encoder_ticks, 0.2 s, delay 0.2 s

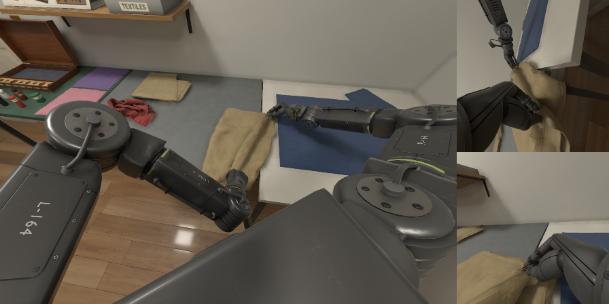R joints 63 82 -96 85 53 9 93, 549 -463 49, 49 61 -62, 82 -56 9, 0, tips 9 33 104, 18 41 105, 1 44 106, -10 38 102, -23 39 92. L joints 96 -17 -125 119 27 -80 88, 314 -147 26, 46 14 -88, -46 88 -10, 0, tips 13 -32 105, 19 -44 106, 3 -43 107, -11 -38 102, -23 -40 92. Torso joints 617. Base. Head -26 54. Camera 118 -35 537, 52 -25 -81, -44 -90 0
2767,2979,951,3018,2646,2148,3109,0,9,33,104,18,41,105,1,44,106,-10,38,102,-23,39,92,3135,1853,626,3404,2351,1143,3052,0,13,-32,105,19,-44,106,3,-43,107,-11,-38,102,-23,-40,92,617,0,0,2048,1754,2667

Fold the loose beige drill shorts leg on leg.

2768,2979,951,3018,2646,2148,3109,41,13,9,105,18,64,106,3,67,105,-11,66,102,-24,67,92,3135,1853,626,3404,2352,1144,3052,0,17,-67,85,15,-21,94,4,-29,99,-11,-39,103,-23,-41,92,617,0,0,2048,1753,2667
